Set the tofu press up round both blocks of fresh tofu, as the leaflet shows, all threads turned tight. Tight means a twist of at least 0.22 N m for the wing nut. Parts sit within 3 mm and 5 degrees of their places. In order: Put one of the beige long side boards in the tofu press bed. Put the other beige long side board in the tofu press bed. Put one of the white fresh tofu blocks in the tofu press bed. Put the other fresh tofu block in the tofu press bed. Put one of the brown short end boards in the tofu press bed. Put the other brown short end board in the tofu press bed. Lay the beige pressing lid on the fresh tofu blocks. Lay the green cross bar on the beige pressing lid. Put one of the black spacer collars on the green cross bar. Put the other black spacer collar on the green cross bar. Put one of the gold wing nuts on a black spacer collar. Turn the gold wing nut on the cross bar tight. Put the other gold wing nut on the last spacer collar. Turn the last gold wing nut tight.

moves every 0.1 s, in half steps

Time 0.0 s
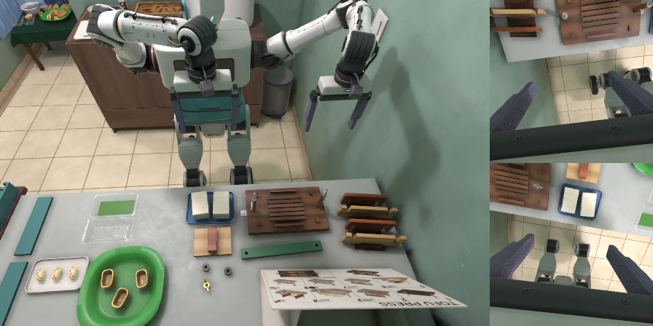C554 R478641384500600500400500490128e416591422 L568654399500600500400500490128e586600471

hold
hold
L503498503
L509498505498498501500
L516498506498496501500
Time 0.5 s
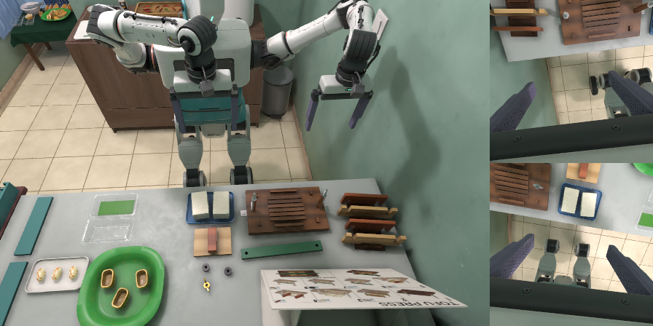C554 R478641384500600500400500490128e416591422 L569654400500600499401500489128e587600472

L522496510496494500500
L526494515496492500500e510506526
L530496517496492502500e510508528
L532496518495492502500e514514531
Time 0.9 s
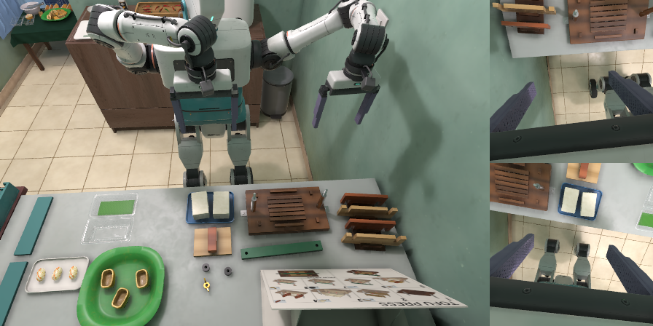C554 R478641384500600500400500490128e416591422 L575653403499600496401498484128e589602477

L536498521495492502500e518520536
L537500525495490502500e519522538
L538504527494490505500e520528539
L537508525494490505500e520534539
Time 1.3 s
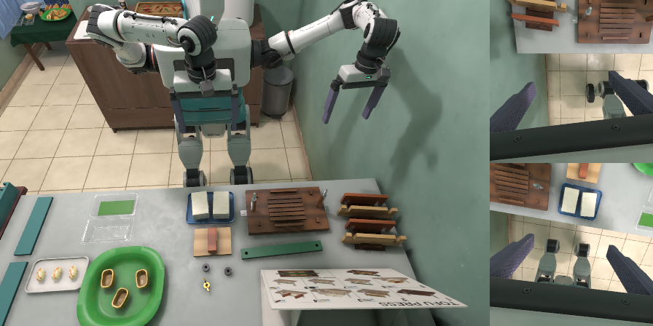C554 R478641384500600500400500490128e416590422 L584653409496599490403494477128e593607485

L533512525494492507500e521540537
L528514525492492508500e520544535
L525520522492494508500e521550532
L519524518493496510500e519554524
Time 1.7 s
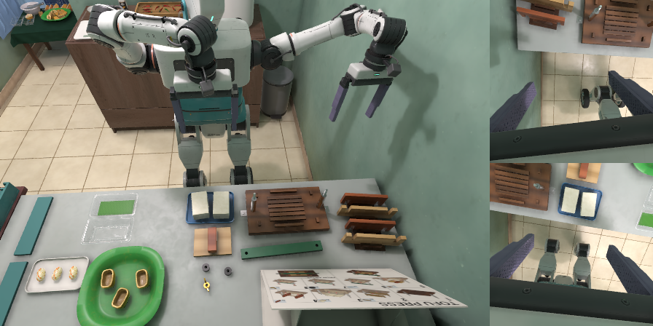C554 R479641384500600500400500490128e416591422 L589657414491598484405486473128e598618493

L511528510493498510500e519558518
L503530503493500510500e517562510
L495530498493502510500e515562500
L484530489493506510500
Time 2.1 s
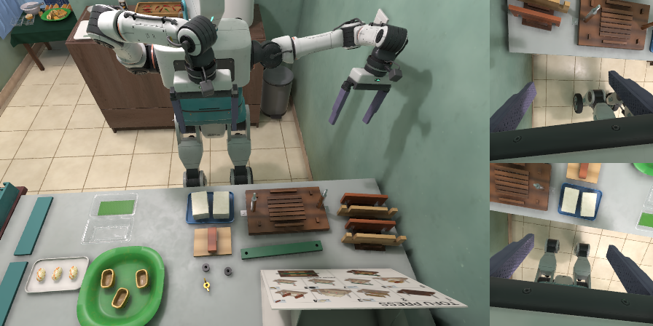C554 R478641384500600500400500490128e416591422 L589663414483596478406477474128e602632495

L476528480491508509500e512562484
L466524473491512509500e510562469
L458518469492516508500e506560460
Re502500499 L450518465494518505500e502550451
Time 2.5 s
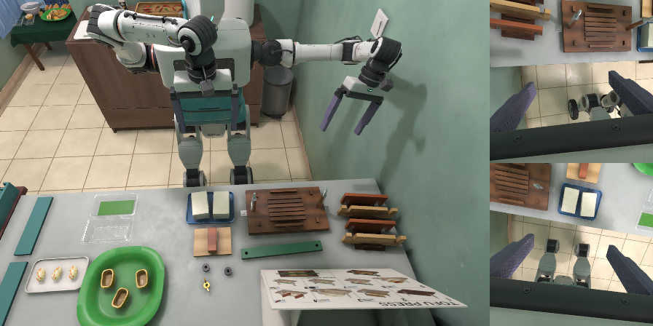C554 R479641384500600500400500490128e416591422 L581668408474593475406470485128e604645489

L439512461494520505500e500540445
L432506460495522504500e498528442
L427506463497524503500e495514439
L424502468500526504500e492506438
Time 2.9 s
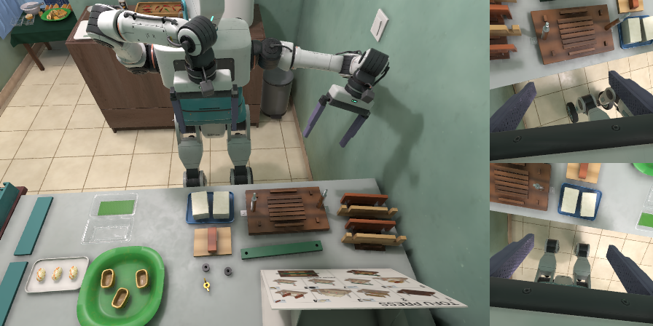C554 R478641384500600500400500490128e416590422 L566670399468592477405468503128e603651476

L422502473502528504500e490498443
L422500478503526501500e489488446
L426500482502526499500e489480450
L433498486503524497500e486474449
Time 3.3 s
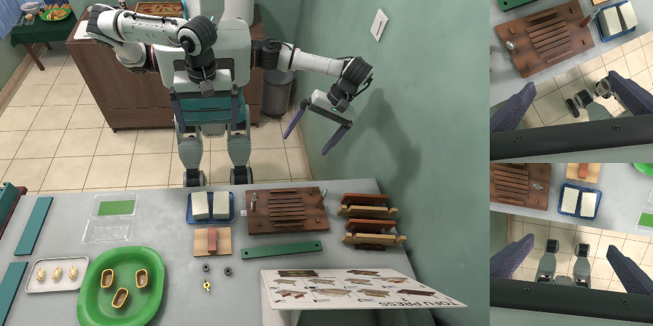C554 R478641384500600500400500490128e416590422 L550670395464592486408467521128e600649464

Re497498499 L439496490504522494500e483466453
L445494494504520489500e481458458
L453496497503520488500e482458464
L462494499503516488500e483458471
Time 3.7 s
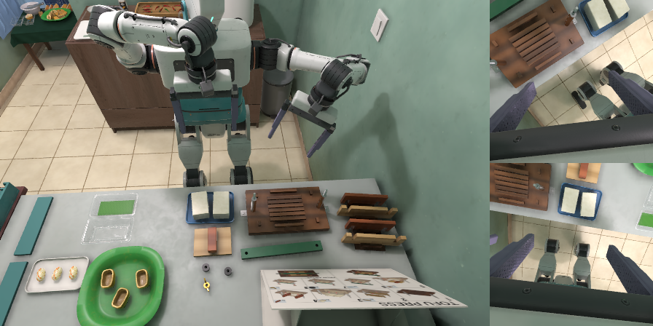C554 R478641384500600500400500490128e416591422 L539669393470595494410474534128e596640454

L470494500503514488500e479450472
L476496500502512486500e479450478
L481496502502510484500e478452481
L488494503502508484500e481456487
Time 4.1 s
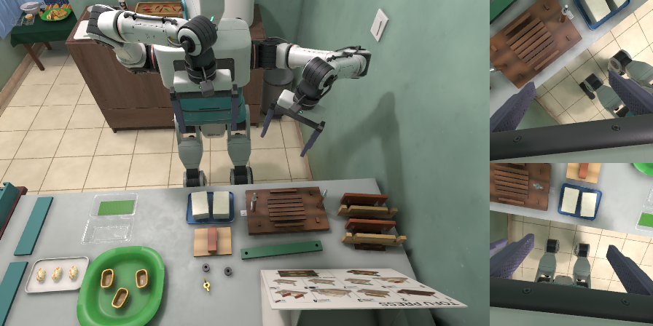C554 R478641384500600500400500490128e416591422 L534668394482598498410484541128e592630449

L495494502502506486500e481456491
L498494501501504487500e482458495
L500494500501502487500e484462498
L503494501501502487500e485464500
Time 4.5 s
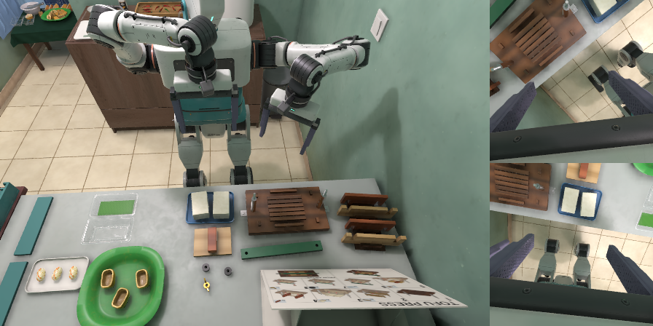C554 R478641384500600500400500490128e416591422 L533667394492600500410493544128e588621447

L505494502500502489500
L505494502500500491500e490476502
L504496500501500493500
L504496500499500494500e493482503
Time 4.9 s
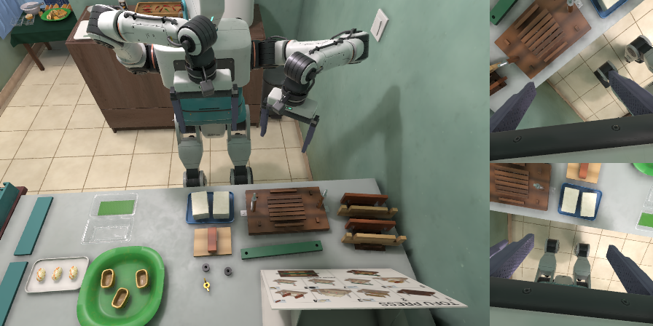C554 R478641384500600500400500490128e416591422 L534666394499600500410499544128e586616447

L504498500e495486504
hold
hold
L500500500
B505500500
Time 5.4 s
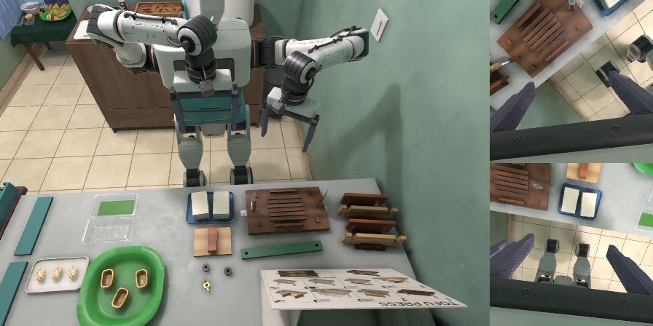C554 R479641384500600500400500490128e416591422 L535665394500600500410500544128e585614448

B517500500
L499502498502500499500 B533500500
B547500499
B553500499
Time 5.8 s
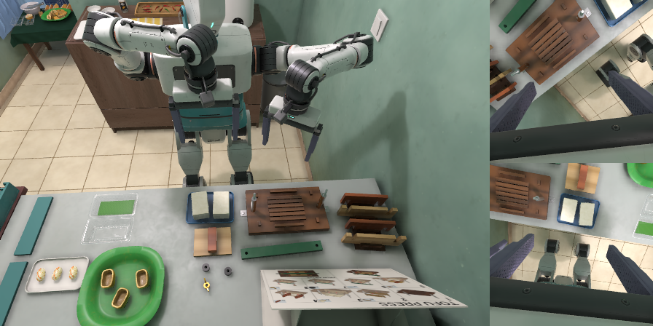C554 R480641371500600500400500490128e417591410 L536665382500600500410500544128e586614435

L501500497 B552500500
B545500500
B533500500
B516500500
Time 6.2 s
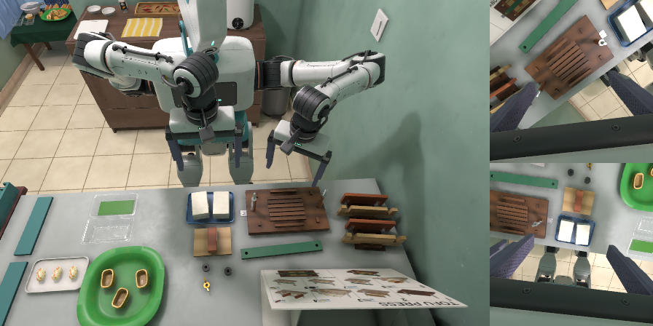C554 R481642351500600500400500491128e419591390 L538666361500600501410500544128e588614415

hold
hold
hold
hold
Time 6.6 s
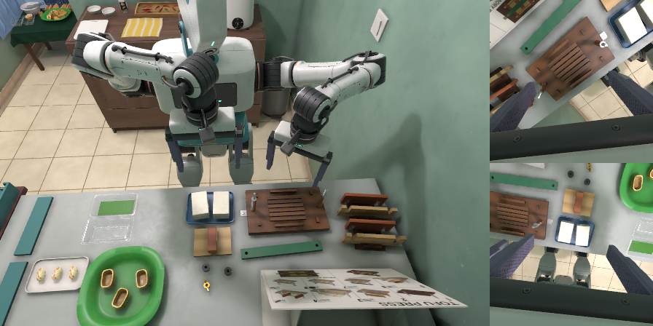C554 R482641351500600500400500490128e419591389 L538665361500600500410500544128e588614415

hold
hold
L520510500500484500460
L541522499500468500460
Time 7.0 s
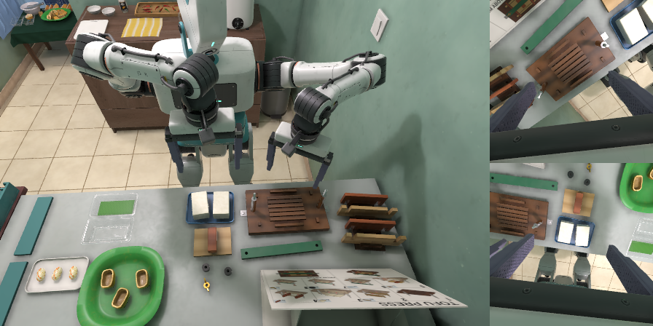C554 R481641351500600500400500491128e419591389 L539666361500600500408500540128e589614415

L550528500500462500460
L550526500500462500500
L548526500500464500500
L550526500500464500460
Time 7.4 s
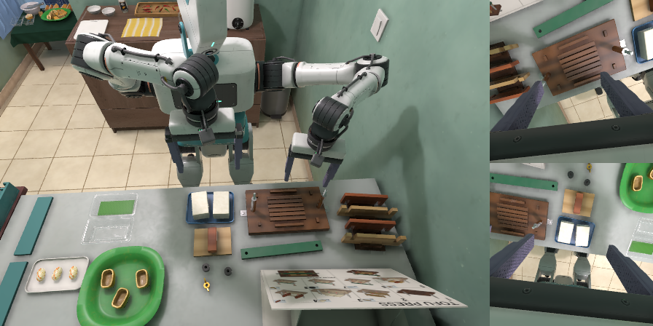C554 R481641351500600500400500491128e419591389 L550672361499600500401499513090e594619420

L549526498500462500460
L549526498499462498460e514512522
L548526500499464498460
L548524500500464500460
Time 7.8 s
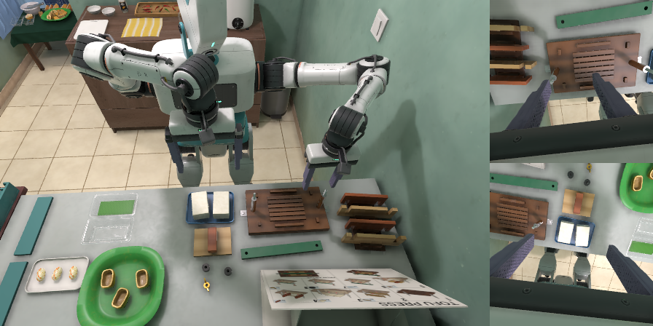C554 R481641351500600500400500491128e419591389 L561678361500600500401500484063e598623425

L548526500500462500463
L548526499500462500500
L548524499500462500500
L549526498499464498500
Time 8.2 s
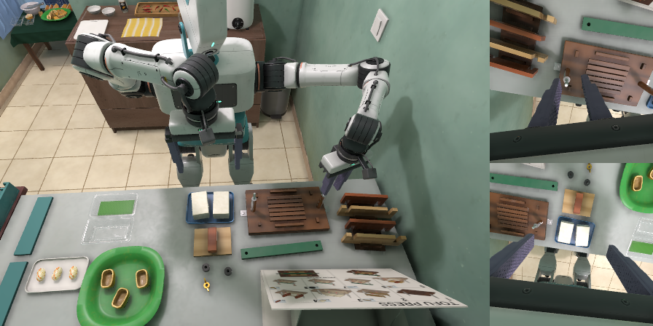C554 R481641351500600500400500490128e419591389 L572683361499600500410499457026e601627429

L548526500499464498500
L548526500500462500500
L548526499500462500500e506506513
L549526498502464499500
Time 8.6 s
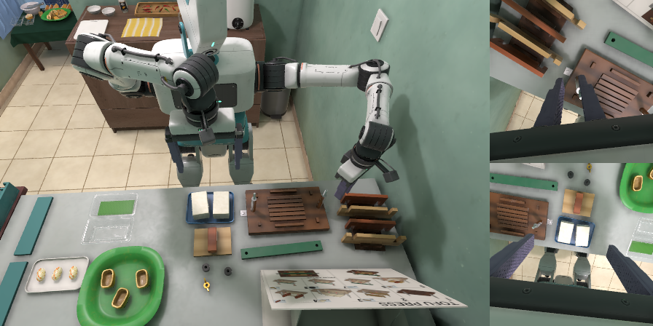C554 R482641351500600500400500490128e419591389 L582689361500600500426500433026e602630433

L549524498500464500500
L548526500500462500500
L548526500499462498500
L548526499499464498500
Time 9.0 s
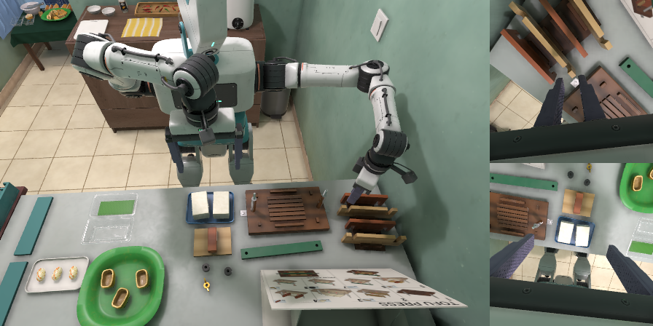C554 R482641351500600500400500491128e419591389 L592694361499600500444500417026e603633435

L549524498500464500500
L550524500500462500500
L548526500499462498500
L548526499499464498500
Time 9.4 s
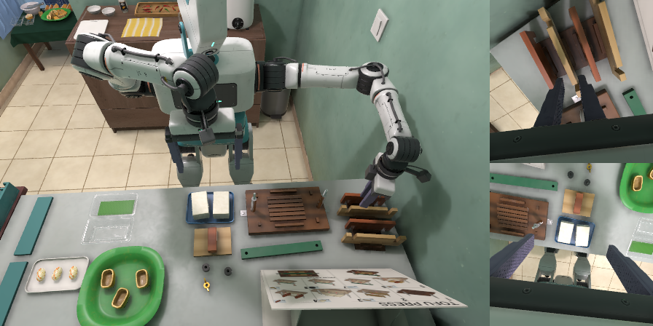C554 R482641351500600500400500491128e419591389 L604700360500600500473500404026e604635436

L548526499500464500500
L543522498500468500500
L526514499499480498500
hold
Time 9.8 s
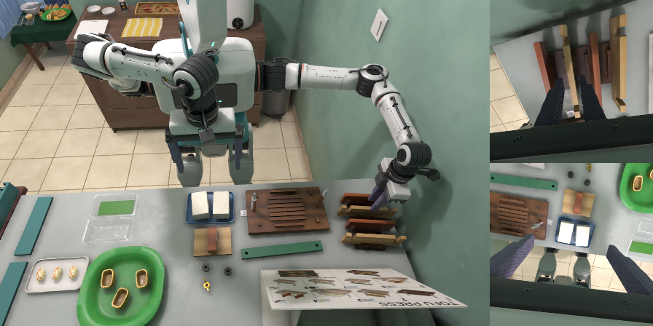C554 R482641351500600500400500491128e419591389 L612705360500600500495500400026e604636435

hold
hold
L500516500
L500534500e500502500
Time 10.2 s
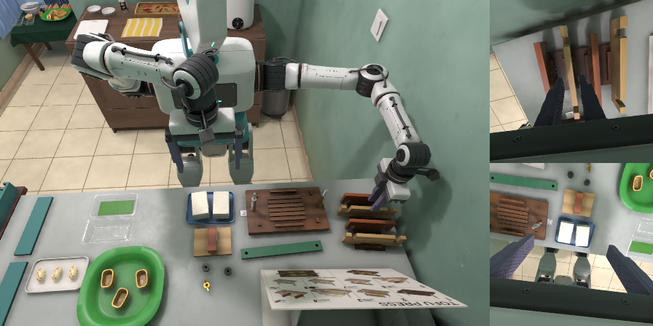C554 R481641351500600500400500491128e419591389 L612706360500600500496500400026e604637435

L500544500
L500544500
L500540500501502502500
L500528500
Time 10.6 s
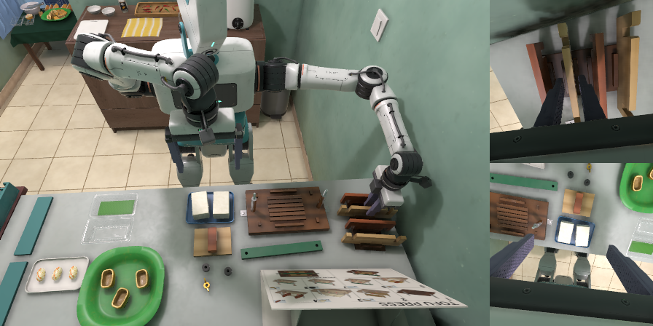C554 R481641351500600500400500491128e419591389 L612715360500600500495500400026e604638434

L500514500
hold
hold
L499500498500498500474
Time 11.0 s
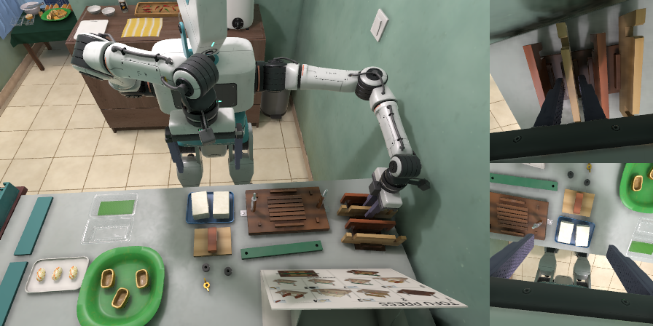C554 R481641351500600500400500491128e419591389 L612717360500600500495500400026e604639434

hold
hold
hold
hold
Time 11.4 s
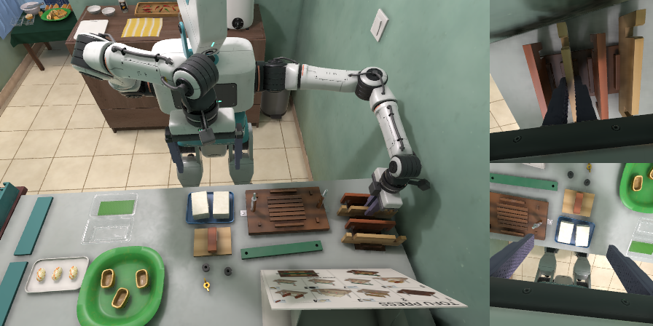C554 R481641351500600500400500491128e419591389 L612717360500600500496500400011e604639434

hold
hold
hold
L498472501
L493446499
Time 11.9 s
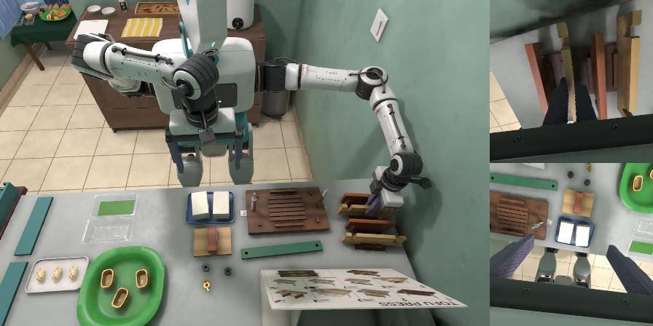C554 R482641351500600500400500491128e419591389 L612713360500600500495500400011e604638434

L466440498500498500500
L438448493500496500500
L414468488500496500500
L402488487500496500500
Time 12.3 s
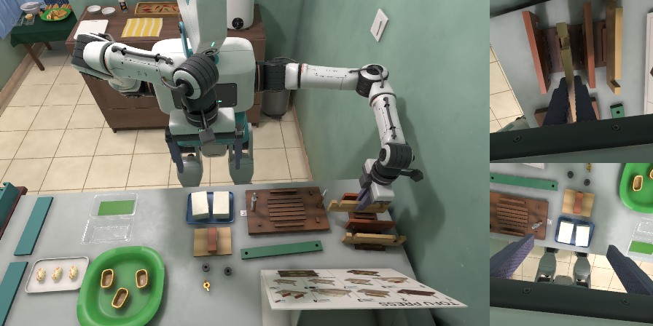C554 R481641351500600500400500491128e419591389 L597704358500600500498500400011e604636434

L398502488500494500500
L398506486501494502500
L398506486501496502500
L398504486501496502500e481484458
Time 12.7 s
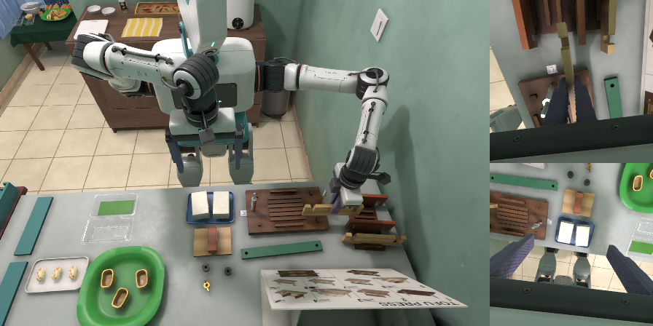C554 R482641351500600500400500490128e419591389 L575705355501600500502500400011e601634427

L398504486499496503500e479482457
L398504488499496503500e472480451
L400504487500494500500
L407504489
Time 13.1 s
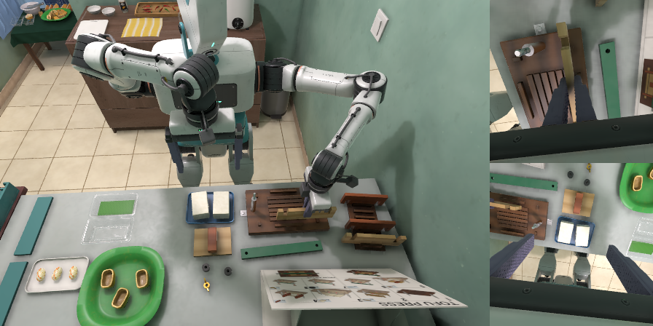C554 R481641351500600500400500491128e419591389 L553706352501600500506500400011e595630416

L423504490499496503500
L444502492
L470502496
L488500499500500500500
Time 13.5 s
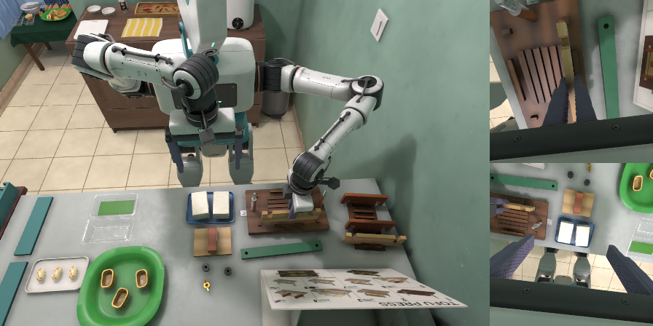C554 R481641351500600500400500490128e419591389 L543707351500600500507500400011e590628409

hold
hold
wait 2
L504510498
L504518500
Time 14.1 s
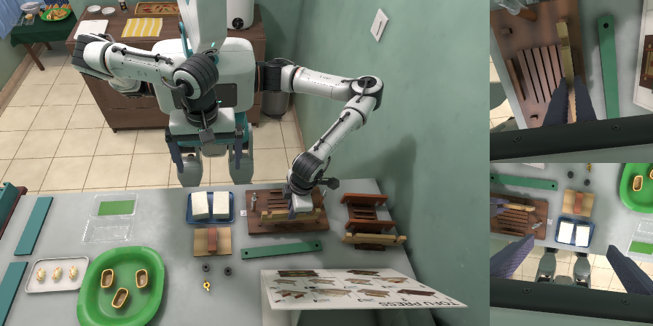C554 R481641351500600500400500490128e419591389 L543708351500600500507500400011e590629408

L504522500
L502518499
L500518500
L500516500
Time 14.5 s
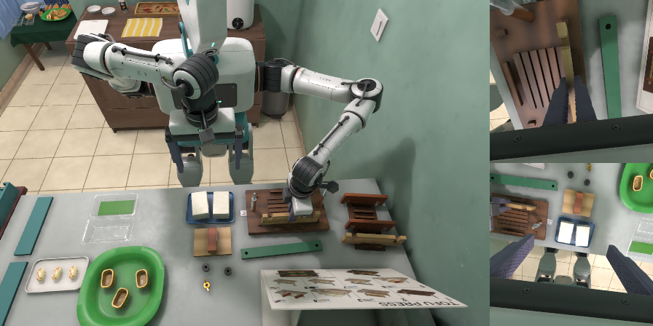C554 R481641351500600500400500491128e419591389 L543712351500600500507500400011e590631408

L500510500
hold
hold
L500502500500500500513
hold
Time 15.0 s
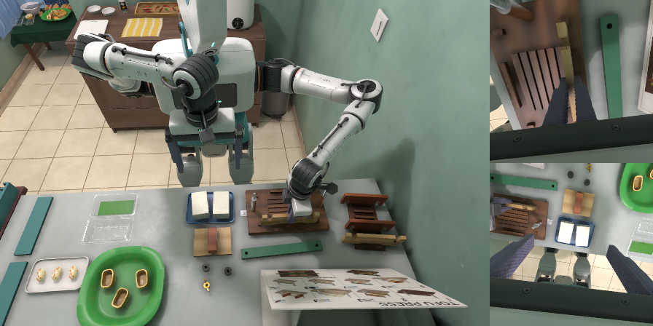C554 R481641351500600500400500491128e419591389 L543713351500600500507500400011e590631408

hold
L500500500
L500494500
L500472500e496482502
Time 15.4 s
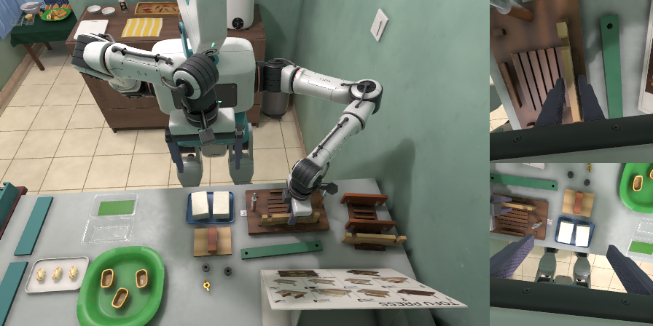C554 R481641351500600500400500491128e419591389 L543713351500600500507500400024e590631408

L506452499
L534452494
L565464484500502500503
L587480479500506500500
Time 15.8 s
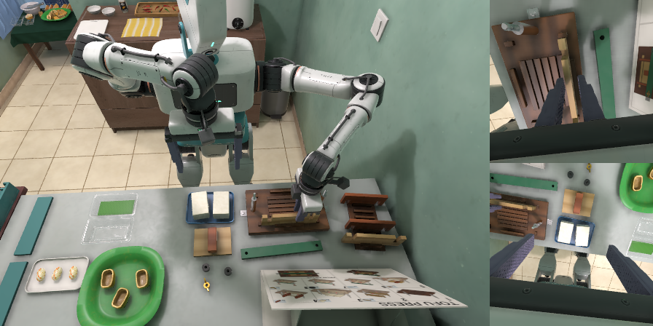C554 R481641351500600500400500491128e419591389 L551704349500600500507500400024e592628412

L598494479
L600504478501504497500e512508517
L600504478501506497500e508504512
L599502476500506500500e506506508
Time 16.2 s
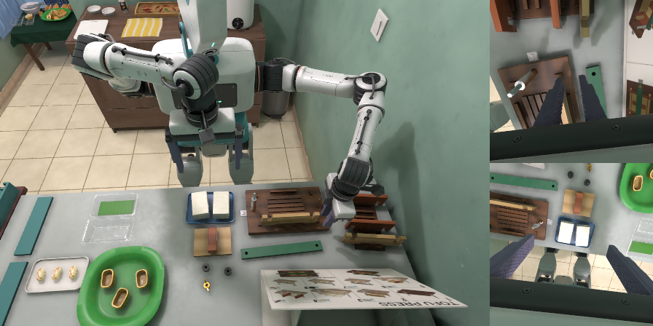C554 R481641351500600500400500491128e419591389 L572703345500600500502500400027e595630416

L600504478500504500500
L601504477499504498500
L599504476499506498500
L595504477499506498500
